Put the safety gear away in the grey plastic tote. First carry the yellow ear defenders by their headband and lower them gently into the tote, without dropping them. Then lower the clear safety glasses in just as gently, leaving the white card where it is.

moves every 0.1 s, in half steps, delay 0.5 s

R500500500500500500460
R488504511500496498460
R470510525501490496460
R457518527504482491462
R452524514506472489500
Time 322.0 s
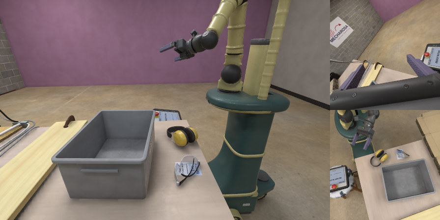C523 R501513471423529557564543564110e588445480

R453528500505466487500
R456530493507464484500
R459532490507464484500
R463536491507464484500
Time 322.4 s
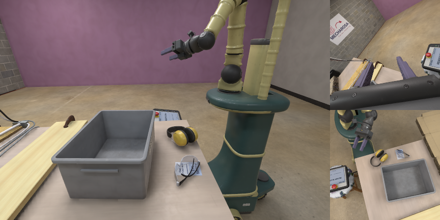C523 R496515474421531552561540569040e588445482

R469538490507462484500
R475540489505462485500
R480542490505464485500
R484544491507464484500
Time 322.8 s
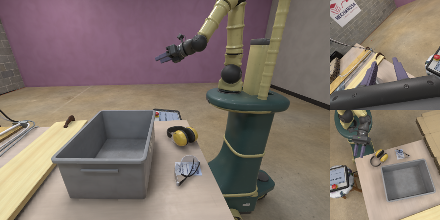C523 R486522474414538533545530584040e586445483

R491538494505470487500
R495522497502482491500
R499512496501490496500
R499510496502492498500
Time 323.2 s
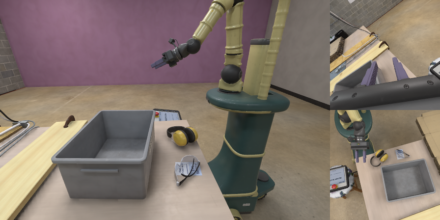C523 R480530472413547511524522594040e583445482

R500510498502492498500
R500510498501492496500
R500512500501492496500e490502510
R498512498501492496500e486502519
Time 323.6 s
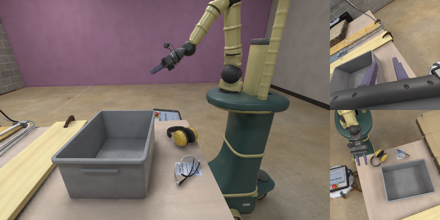C523 R479536471415553499511518598040e579446482

R498510500502492498500e486500523
R500510498502492498500e486500523
R502512498501492496500e485502526
R502512500501494496500e486502530
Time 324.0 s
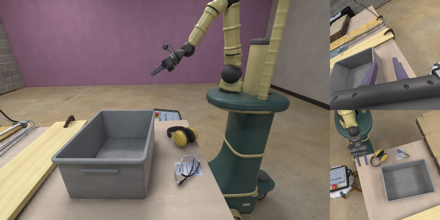C523 R479539470417556495505517598040e578446483

R502510500502494498500e488504529
R502510500502492498500e487504527
R502510498501492496500e487504527
R500510498501492496500e487504527
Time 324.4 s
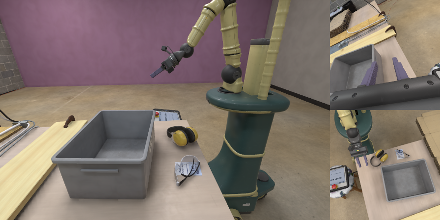C523 R479541470419558491500516599040e574447488

R500512500502494498500e487506527
R502512500502494498500e487506525
R502512500501492496500e487504525
R505524497503484493500e475510546
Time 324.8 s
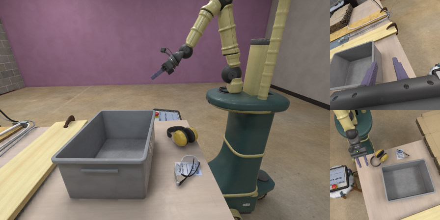C523 R479544470421560488496515599040e572447494

R510540498504476489500e464522571
R514552499505472487500e456532585
R518558498505468487500e455538585
R525564495505464485500e453542579
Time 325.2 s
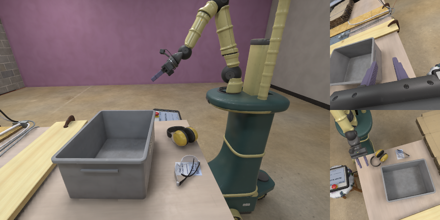C523 R479546470423562484491514599040e569448499

R532566495507464484500e456544571
R536568497507464484500e457544560
R542570497507464482500e457544548
R545572499507466482500e457542538
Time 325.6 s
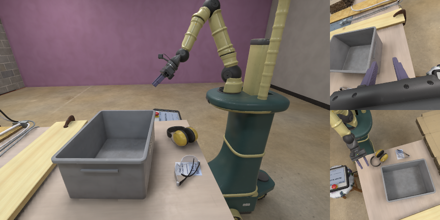C523 R482556469433569472473512595040e560454515

R548572496507466484500e457542527
R552574495507466484500e457542519
R554576495507466484500e453544512
R546572496505472487500e451546510
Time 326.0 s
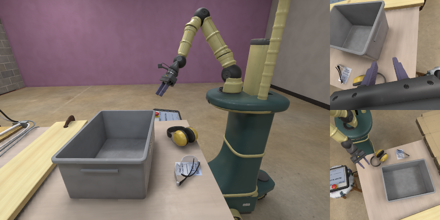C523 R490571468451578460449512585040e551464528

R530560498502482491500
R516542499501492496500
hold
R502504500
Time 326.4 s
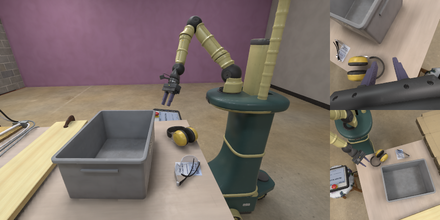C523 R500587467471584454431515571040e541474533

hold
hold
R500520492
R503542483500502500500e462556516
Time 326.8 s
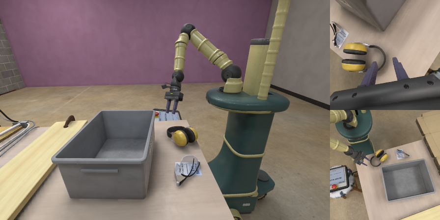C523 R505596467479585453426518565040e535481535

R501564475500504500500e447594530
R502576471502504500500e442620535
R497574466502504500500
R493564469e457600507
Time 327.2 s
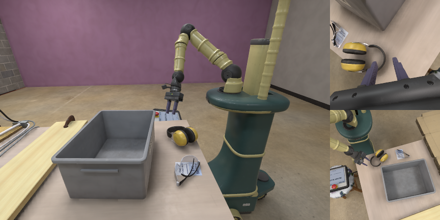C523 R505598466479585453426518565040e533483536

R491548475e473584506
R492532483e482552504
R496516491e491528498
Re498510498
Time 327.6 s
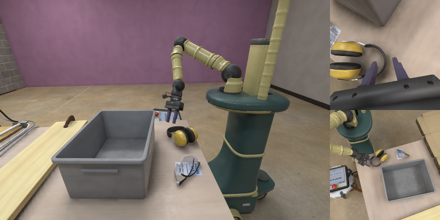C523 R505613460478586454428518567040e521505541

hold
hold
R500500500500500500460
hold
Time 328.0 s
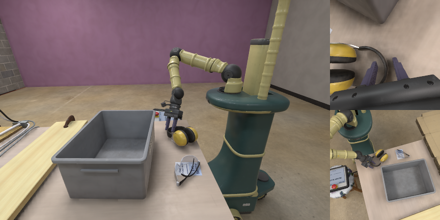C523 R503620456477586454428517567040e517517541

hold
hold
R502494500
R502476500
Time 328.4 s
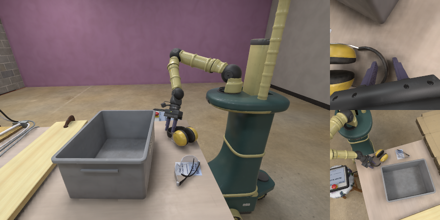C523 R503620456477586454428517568023e517518541

R502452500498500500500
R500424500
R500402500
R500392498
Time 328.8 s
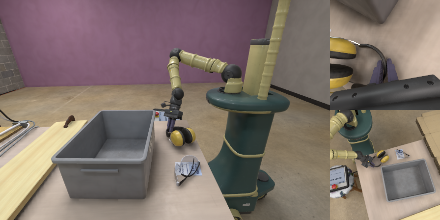C523 R503620456477586455428517568012e517517541

R500390498
R497398496
R494410493498502498500
R485420487500506498500
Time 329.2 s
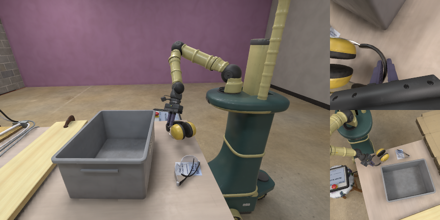C523 R503605456477586454428517568012e523499538

R471422478500510500500
R459422468498512502500
R444432457498514500500
R434446448498516500500
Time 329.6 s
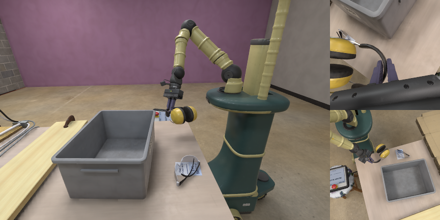C523 R503584456477586454429517568012e538471523

R424466440498518500500
R419480435498518500500
R414490432498518500500
R411496429498518500500
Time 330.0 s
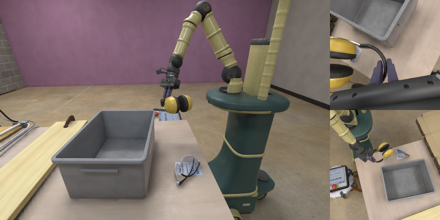C523 R492567448472586457436517575012e551456498

R413500428498518500500
R414502430498518500500
R414506430498518500500
R412508431498518502500
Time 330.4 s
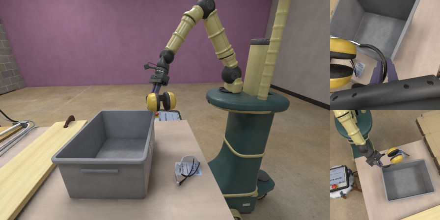C523 R477564436467586460445517582012e548458481

R412512431498518502500
R414518432498518500500
R419528435496516501500
R424538440496512501500
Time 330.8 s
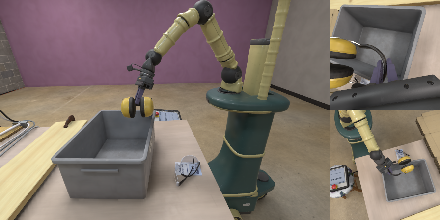C523 R458564421463586465457517589012e540468462

R444542459
R468542476498502502500
R486528493
hold
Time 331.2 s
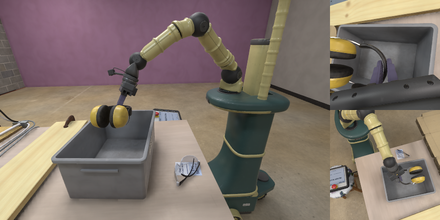C523 R440568407458586471469517594012e533484445

R500502500
hold
R500500500496500499500
R500516500
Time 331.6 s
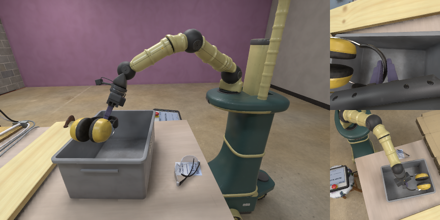C523 R432576400457586473472516595012e527497439

R502540502
R504570501
R504590501
R504602501
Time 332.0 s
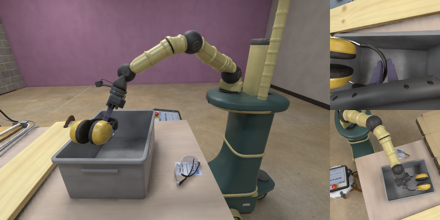C523 R432577400457586472472517594012e527497440

R504604501
R504596499
R502584500
R500560500
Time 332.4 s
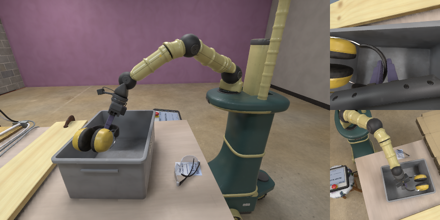C523 R433591400457586471472517594012e524503439

R500542500
R500526500
R500518500
R500508500
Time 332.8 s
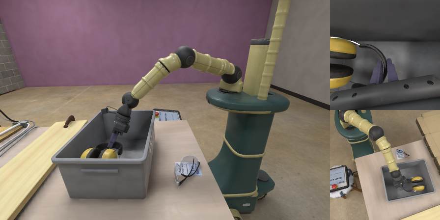C523 R433612401457586472472517594012e519515439

hold
R502498500
hold
hold
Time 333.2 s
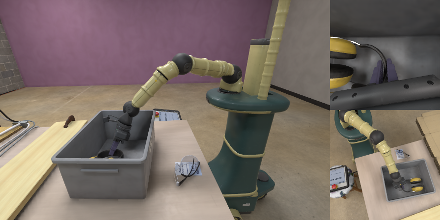C523 R433619401457586471472517594012e517521439

hold
hold
R500496498
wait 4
R500502500
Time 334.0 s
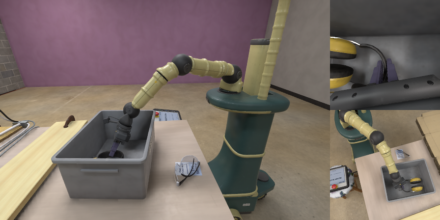C523 R433619400457586471472517594012e517521439

R500504500
R500506500
R500504500
R500498500
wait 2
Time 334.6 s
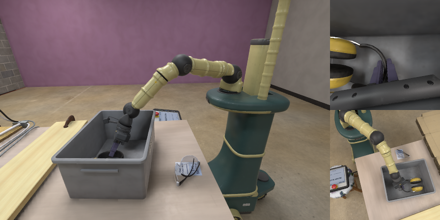C523 R433620400457586471472517594012e517522439

hold
hold
hold
R500498500500500500528
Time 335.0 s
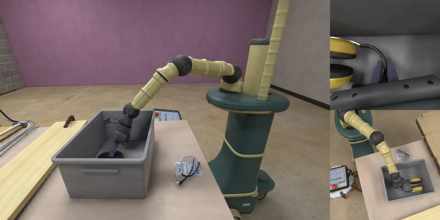C523 R433620400457586471472517594012e517522439

hold
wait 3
R502500500
hold
hold
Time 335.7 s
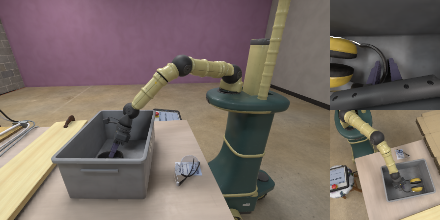C523 R433620400457586472472517594040e517522438

hold
R500476500
R502448500
R512420498
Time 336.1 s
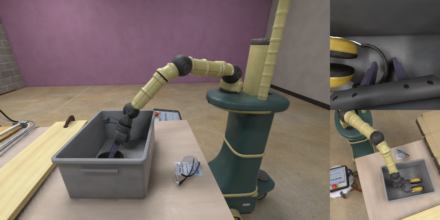C523 R433620400457586471472517594040e517522439

R524406497
R540400494
R551404491
R559406490502500500500
